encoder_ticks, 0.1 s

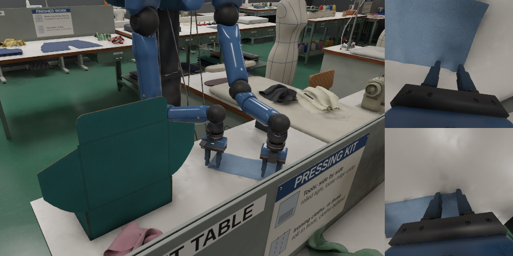R joints -20 -1 109 -1 -107 -101, 405 -99 33, 1 -1 -100, -85 -52 0, 36. L joints -18 30 65 2 -92 -40, 591 41 30, 2 -4 -100, 85 53 0, 41. Torso joints 698. Base. Camera 1158 -789 724, -70 54 -46, 60 80 3
1817,2033,3283,2037,834,893,36,1841,2386,2785,2066,996,1599,41,698,0,0,2048

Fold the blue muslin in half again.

1817,2033,3282,2038,834,893,36,1843,2384,2798,2070,988,1597,41,698,0,0,2048
